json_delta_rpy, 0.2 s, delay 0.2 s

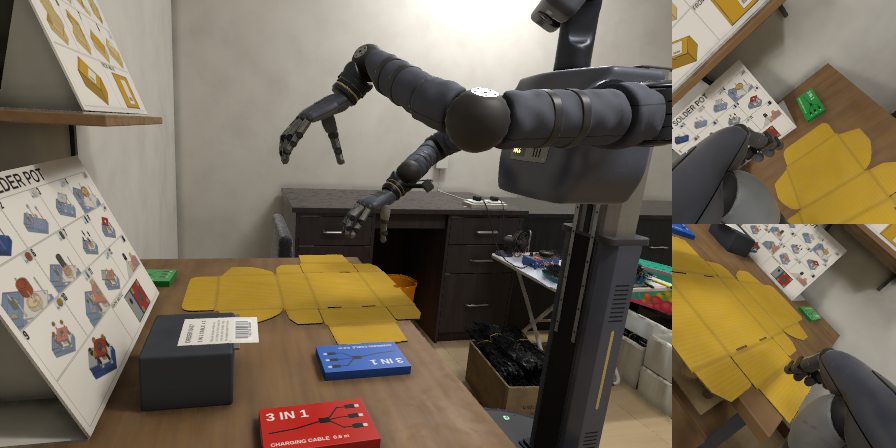R 406 -237 847, 21 8 -97, 91 36 23, 96, tips 15 -12 123, 21 106 124, 4 106 125, -13 107 122, -28 104 102. L 598 -50 1064, 0 0 -100, -100 0 0, 96, tips 15 12 123, 21 -106 124, 4 -106 125, -13 -107 122, -28 -104 102. Base. Camera 758 859 1133, -23 -95 -22, -97 22 5

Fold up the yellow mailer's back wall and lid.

{"right": {"position": {"x": -10.8, "y": 30.4, "z": -0.5}, "rotation": {"roll": -0.3, "pitch": 0.7, "yaw": 4.2}}}
